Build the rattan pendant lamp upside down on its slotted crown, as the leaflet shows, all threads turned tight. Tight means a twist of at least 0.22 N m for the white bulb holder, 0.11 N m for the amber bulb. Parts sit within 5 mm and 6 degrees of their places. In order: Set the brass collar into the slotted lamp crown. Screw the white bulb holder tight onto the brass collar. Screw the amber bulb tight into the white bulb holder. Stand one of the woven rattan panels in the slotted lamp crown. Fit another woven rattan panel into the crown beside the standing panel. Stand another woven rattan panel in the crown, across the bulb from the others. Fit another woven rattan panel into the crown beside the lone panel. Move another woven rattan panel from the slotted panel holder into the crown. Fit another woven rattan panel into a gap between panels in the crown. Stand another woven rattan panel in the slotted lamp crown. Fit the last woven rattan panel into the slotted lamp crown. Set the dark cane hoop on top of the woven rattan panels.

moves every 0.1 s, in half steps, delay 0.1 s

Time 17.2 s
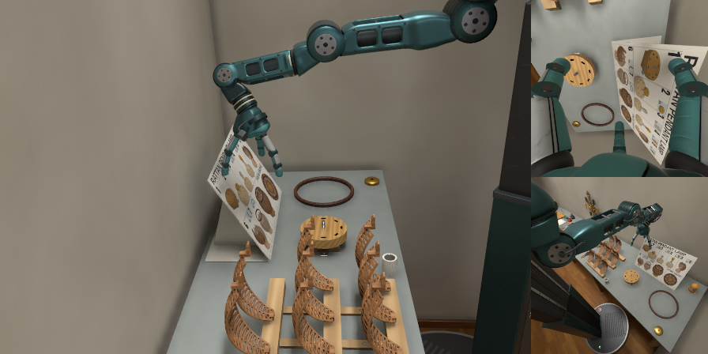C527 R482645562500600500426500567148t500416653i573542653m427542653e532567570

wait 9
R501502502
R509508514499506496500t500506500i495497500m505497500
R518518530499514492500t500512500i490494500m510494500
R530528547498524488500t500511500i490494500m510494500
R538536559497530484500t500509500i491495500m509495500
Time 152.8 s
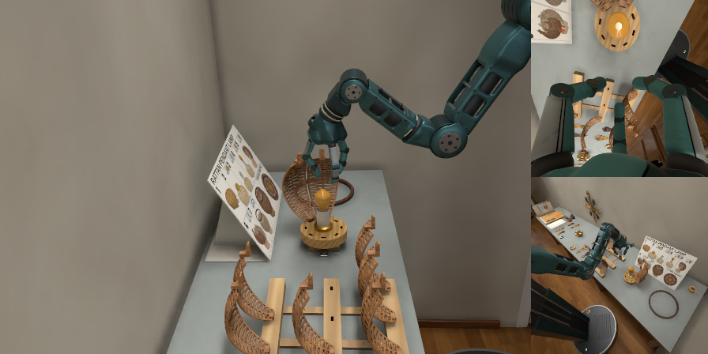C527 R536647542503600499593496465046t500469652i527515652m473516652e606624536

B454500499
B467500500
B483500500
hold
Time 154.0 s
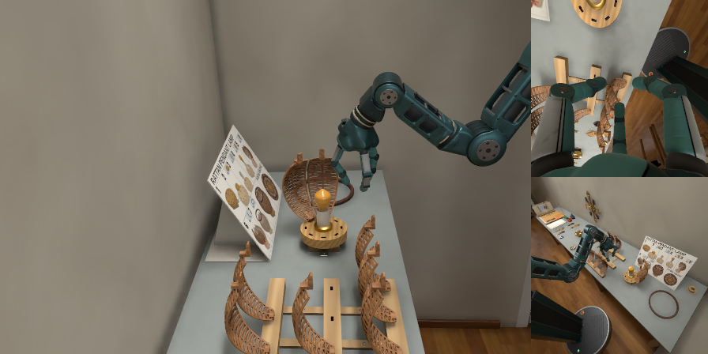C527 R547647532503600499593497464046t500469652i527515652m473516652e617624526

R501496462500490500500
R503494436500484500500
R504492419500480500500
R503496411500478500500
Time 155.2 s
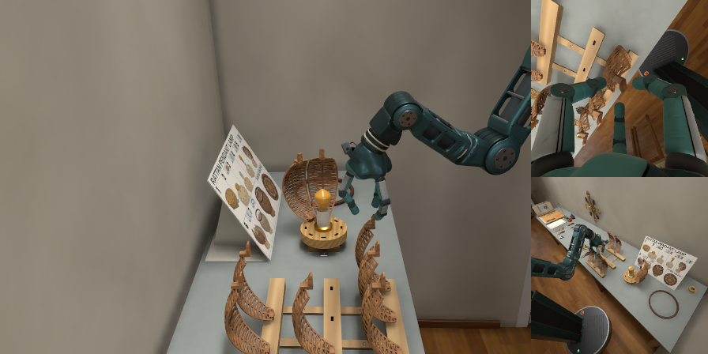C527 R548651504503600500599497489046t500469652i527515652m473516652e620625516

hold
R500506500
R499512498
R501524497
R502532499t500503500i498499500m502499500
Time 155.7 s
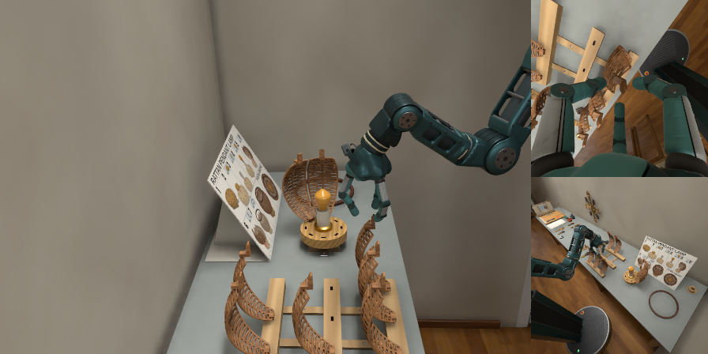C527 R548653504503600500599497489046t500469652i527515652m473516652e621626516

R502536499t500503499i497498499m503498499
R500532500t500509497i488493496m512493496
R500526500t500501500i499500500m501500500
R500518500t500506498i492496497m508495497
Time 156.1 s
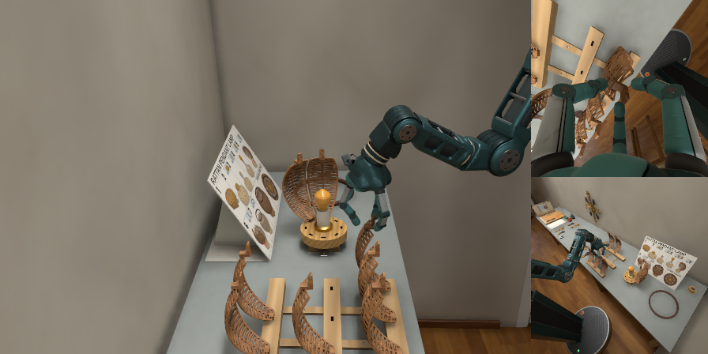C527 R548660504503600500599497489032t500475651i521512650m479512651e623627517

R500510500t500498502i504502502m496502502
Rt500502500i497498500m504498500
Rt500497501i504503502m496502502
Rt500501501i500500501m500500501
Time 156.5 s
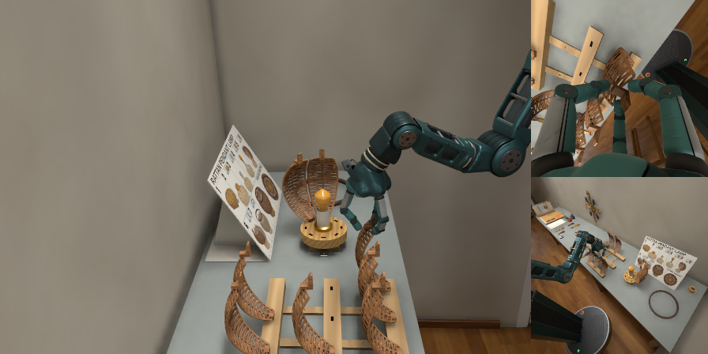C527 R548662504503600500599497489032t500474652i521512651m479512652e624627517

Rt500503501i498499501m502499501
hold
Rt500505500i496498500m504498500
Rt500505500i496498500m504498500
Rt500505500i496498500m504498500
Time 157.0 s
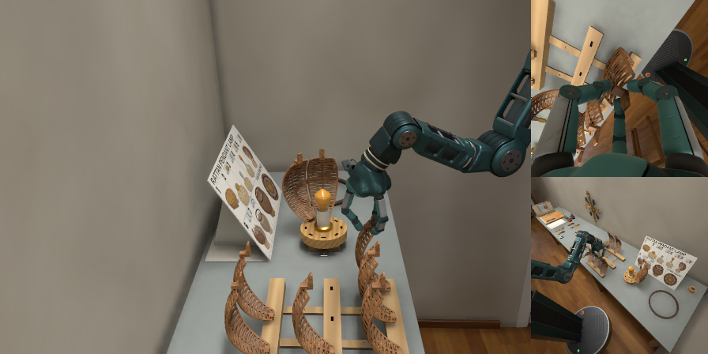C527 R548662504503600500599497489025t500479652i518510652m482510652e624627517

Rt500503500i496498500m504498500
Rt500500499i496498500m505497500
R500502500499500498500i496498500
Ri499500500m505497500
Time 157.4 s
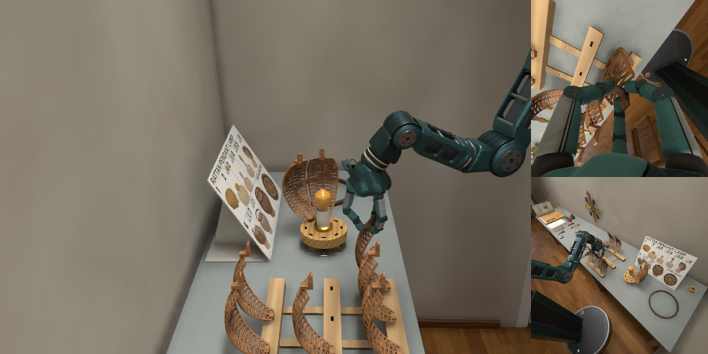C527 R548661504503600500599497489020t500480653i515509653m485509653e624627517

Ri499499499m502499499
Rt500509497i489494494m511494494
Rt500517492i479488487m520488486
Rt500522489i473485482m527485481
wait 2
R501482502
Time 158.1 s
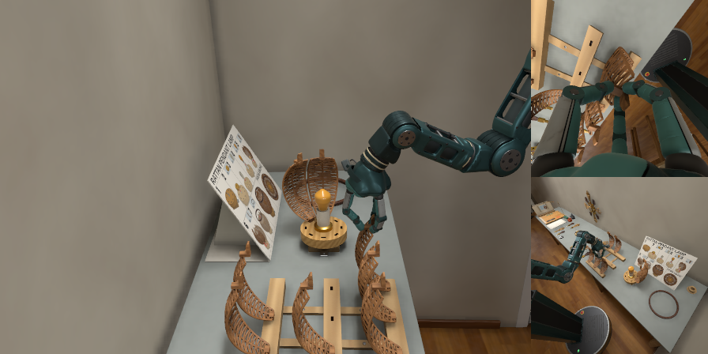C527 R548662504504600499599496489015t500482652i512507652m488507652e623627517

R501462502
R498446501
R498442501501504502500t500518491i478487485m523487485
R497444509496524508500t500514493i483490489m518490489
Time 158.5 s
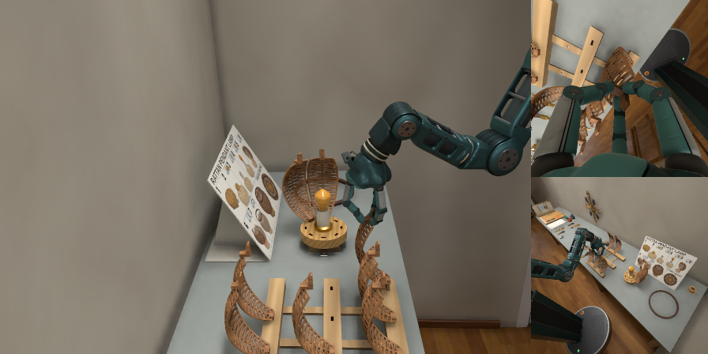C527 R548653504504600499599496489014t500482652i512507652m488507652e620626516

R496454520492550513500
R495470529486576517500
R494488533481590521500t500516492i480488487m521488487
R494502533478596522500t500518491i478487485m523487485
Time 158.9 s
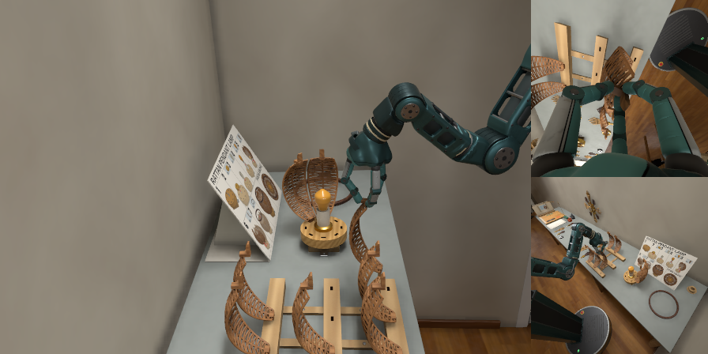C527 R547645508492599492586503449015t500482652i513507652m488507652e621626516

R495512531473596521500t500520489i475485482m525485482
R496520528469594520500
R498524526465592522500
R497528524461592521500
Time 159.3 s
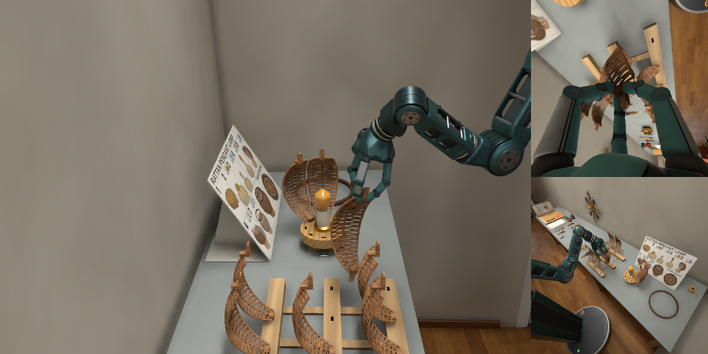C527 R545648515468594486533496406014t500482652i512507652m488507652e625628518

R496530520456590520500
R494532514454588519500
R493532511449586518500
R490532507447586517500
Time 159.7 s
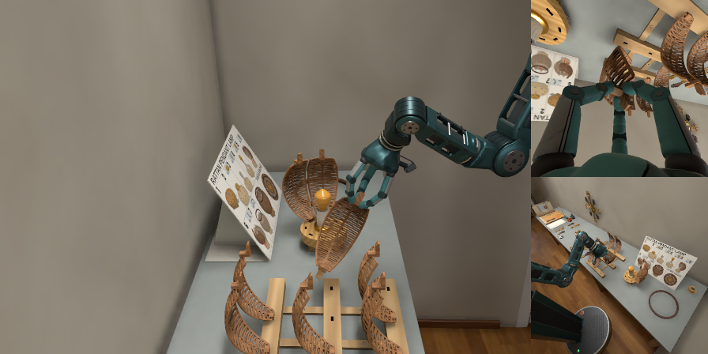C527 R544654518445582485472465411014t500482652i512507652m488507652e629630521

R487528506444584514500
R487522504440582509500
R484516503437582505500
R481508500437582501500
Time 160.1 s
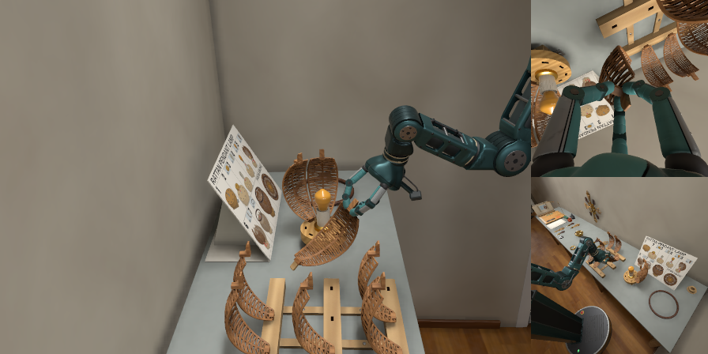C527 R541660520431572491435433463014t500482651i512507652m488507652e630630523

R481500500437580495500
R479490500438580488500
R476480503438580484500
R473472507442582476500
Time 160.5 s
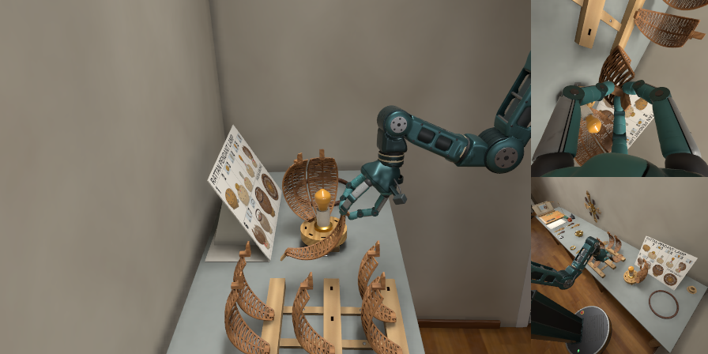C527 R536659520432574499431437536014t500482651i512507652m488507652e624628526

R468464512446582469500
R466458519454580460500
R465454528460580452500
R463454537468578447500
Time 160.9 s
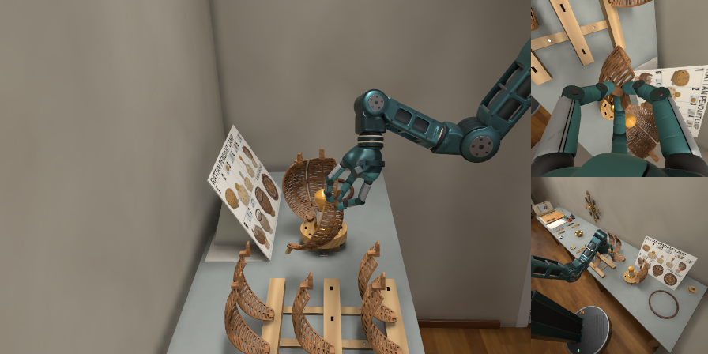C527 R530652523455589505458474587014t500482651i512507652m488507652e607618531

R466456544476574445500
R474468550484562450500t500517491i478487485m523487484
R484484555492548461500t500514493i481489488m520489487
R494502554497528478500t500516492i479488486m522488485
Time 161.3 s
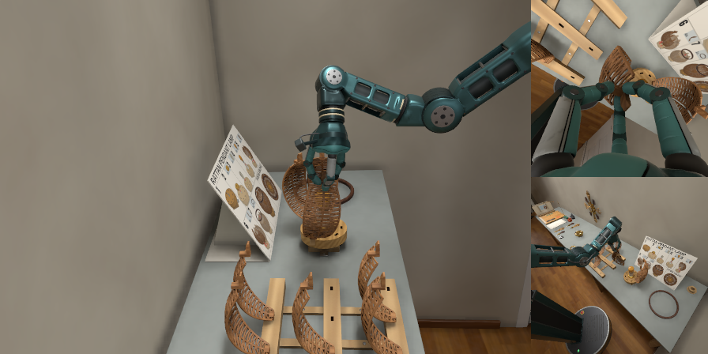C527 R525644531490599504498496600014t500482651i512507652m488507652e593603536

R503512549499512492500t500518491i476486484m524486483
R506516540t500517491i478487485m523487484
R504516532t500513494i482490489m518490489
R502510518501500502500
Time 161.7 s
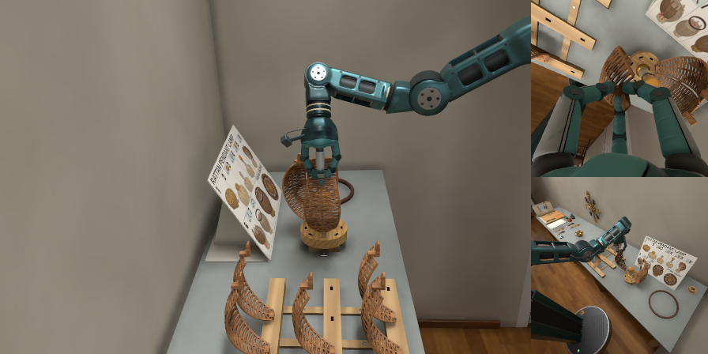C527 R525646542501600503511497599014t500482652i512507652m488507652e589596543

hold
hold
hold
R504504505
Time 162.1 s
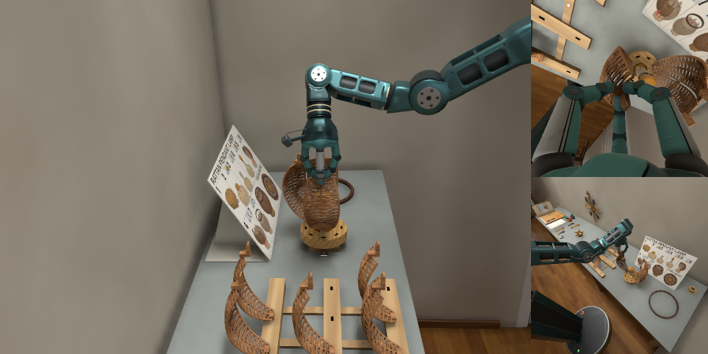C527 R525647544501600503511497599015t500482652i513507652m488507652e590597543

R505506509
R502506508
hold
R500502500
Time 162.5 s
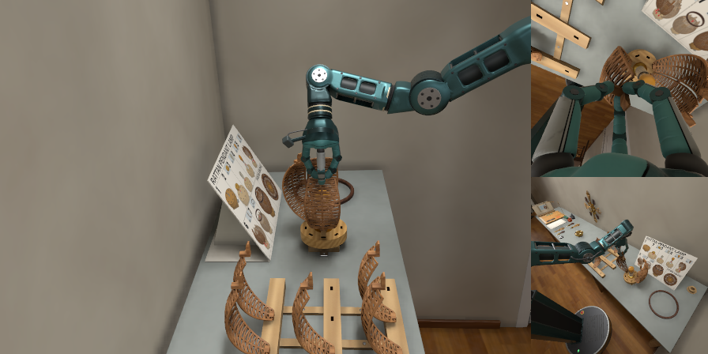C527 R525648545501600503511497599015t500482652i513507652m488507652e590597544

R500504500
hold
R500502500
R500502500
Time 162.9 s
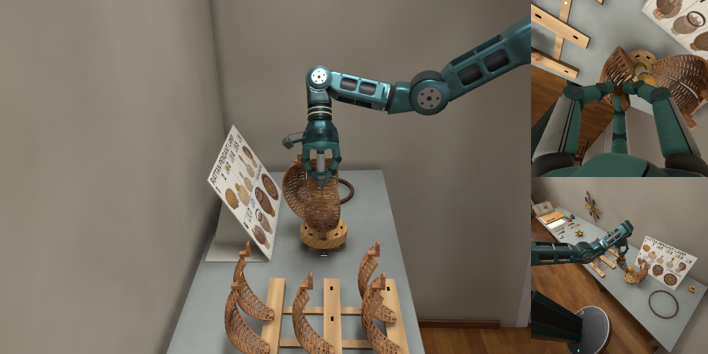C527 R525649545501600503511497599015t500482652i513507652m488507652e590597544

hold
hold
R502502499
R502504499
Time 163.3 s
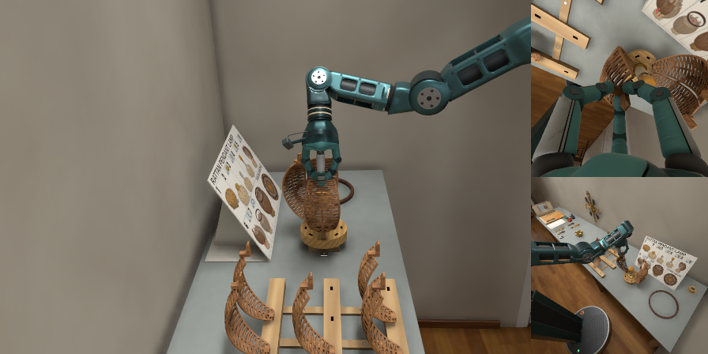C527 R525649545501600503511497599015t500482652i513507652m488507652e590597544

R500506500
hold
hold
hold
R500510500
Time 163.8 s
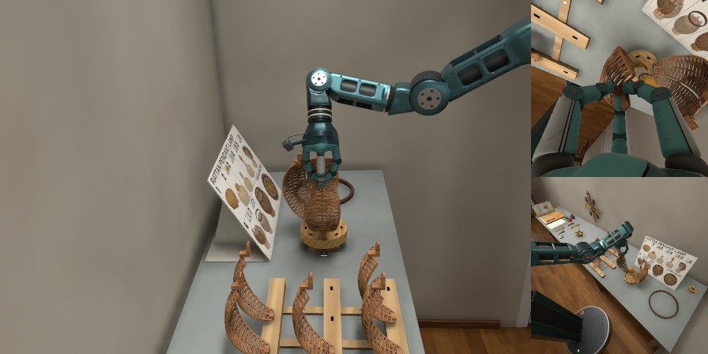C527 R525650545501600503511497599015t500482652i513507652m488507652e590597544

R502520499
R502522499
R501516502
R501510502
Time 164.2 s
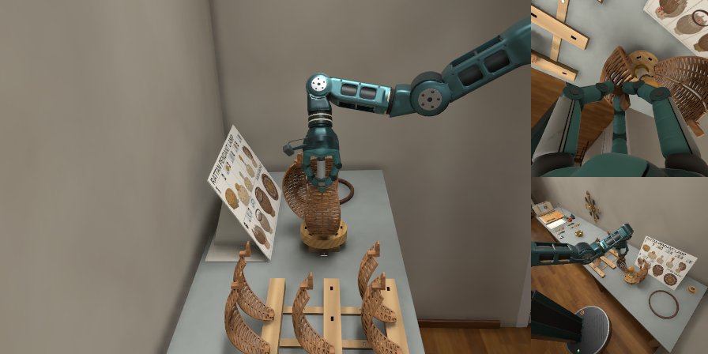C527 R525654545501600503511497599015t500482652i512507652m488507652e591598544

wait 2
Rt500511495i486491492m515492492
Rt500504499i495497498m505497498
Rt500499500i501500500m499500500
Rt500499500m499501500
Rt500498499i501501499m499501499
Rt500498500i502501500m498501500
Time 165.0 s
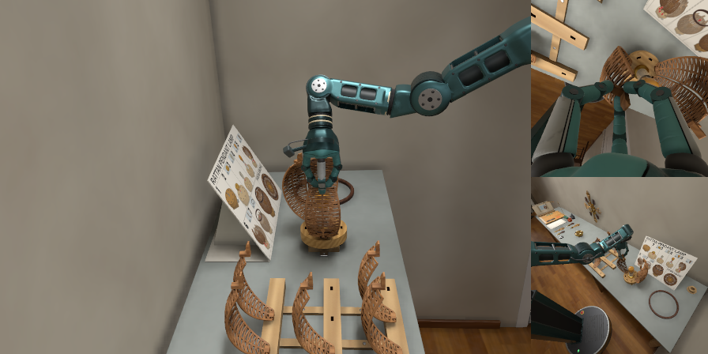C527 R525655545501600503511497599019t500480652i514508652m486508652e591598544

Rt500494500i507504500m494504500
Rt500492500i511506500m489506500
Rt500493500i509505500m491505500
Ri504503500m495503500
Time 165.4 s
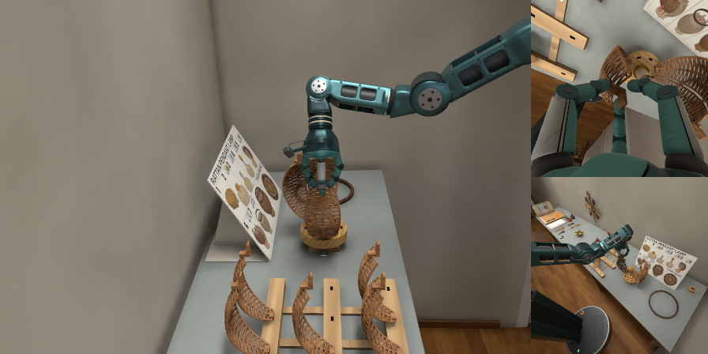C527 R525655545501600503511497599037t500472652i523513652m478513652e591598544

Rt500500501
Rt500502500
R498496501t500498500i503502500m497502500
R500480500
R500464500
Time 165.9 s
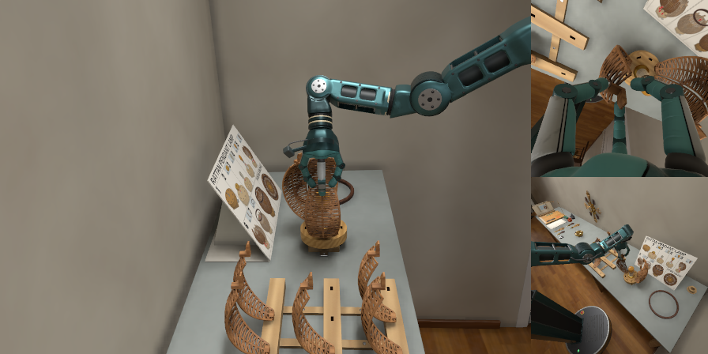C527 R525654545501600503511497599042t500471652i525514652m475514652e591598544

R500452500
R499446498
R502452487499498498500
R504464472499494498500
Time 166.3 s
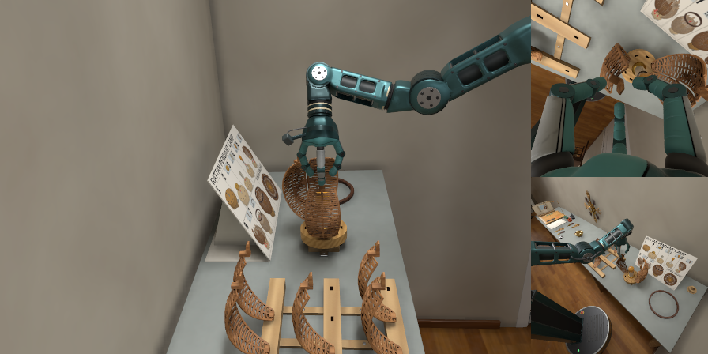C527 R525645545500600503511497599046t500469652i527516652m473516652e590597544

R505486450500488500500
R507508429500484500500
R509524417500482500500
R509528417500484500500
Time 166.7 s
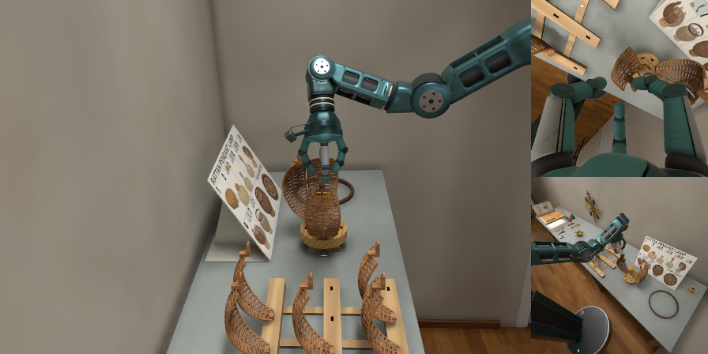C527 R526642535501600503503497600046t500469652i527516652m473516652e590598539

R508522434500488500500
R505516456500492500500
R502508480
R503504495498498501500
